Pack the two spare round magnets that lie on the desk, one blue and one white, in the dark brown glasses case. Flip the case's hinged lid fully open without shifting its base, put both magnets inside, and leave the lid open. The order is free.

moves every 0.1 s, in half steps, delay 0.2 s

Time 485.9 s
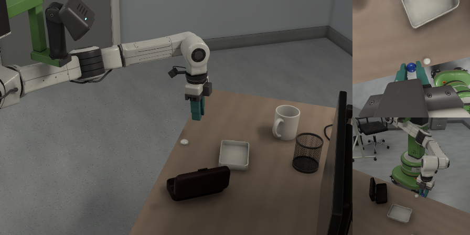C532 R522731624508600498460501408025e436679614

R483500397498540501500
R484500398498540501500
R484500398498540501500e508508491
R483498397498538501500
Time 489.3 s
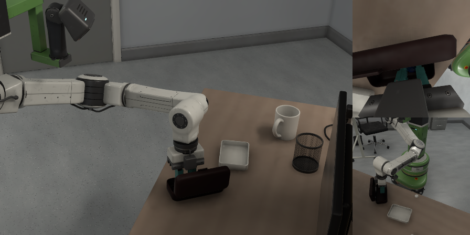C532 R512749555503600492405500468025e440697604

R499500498500500500525
hold
hold
R500500500
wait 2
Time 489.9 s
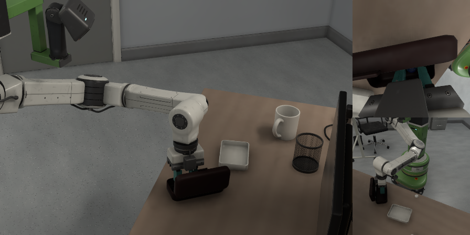C532 R511749555503600492405500468033e440697604

R500484500
R500456500e505474506
R500430510e505456513
R499414528502500499500
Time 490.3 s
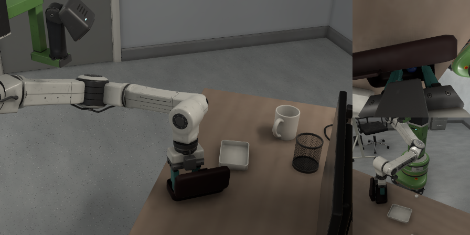C532 R512749555502600492405500468050e440697604

R499426557503500500500
R500456588504500502500
R502484607504500502500
R500496614504500502500
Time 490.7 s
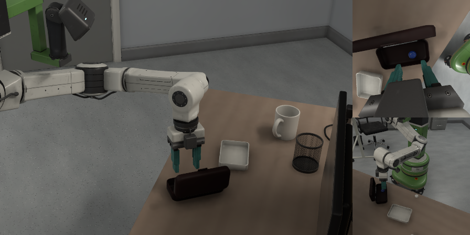C532 R512734560503600492405501468050e440687608

R500500614504500502500e469482529
R501500616506500501500e474478525
R500502614506500501500e476482521
R501506611504500502500
